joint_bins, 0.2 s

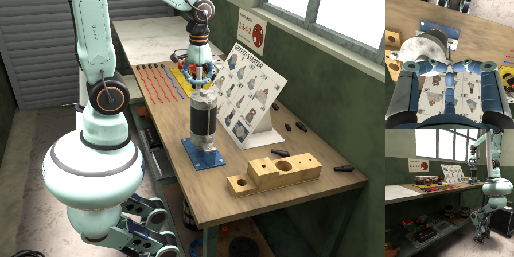R joints -3 -17 130 -1 57 -69, 265 11 1028, 0 0 -100, 30 95 0, 14, tips 0 -14 132, 13 8 133, -13 7 133. Torso joints 216. Base. Camera -69 -933 1509, 26 79 -55, 95 -31 0

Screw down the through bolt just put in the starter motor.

128 128 128 128 128 38 24 128 128 128 128 128 128 128 128 128 128 128 128 128
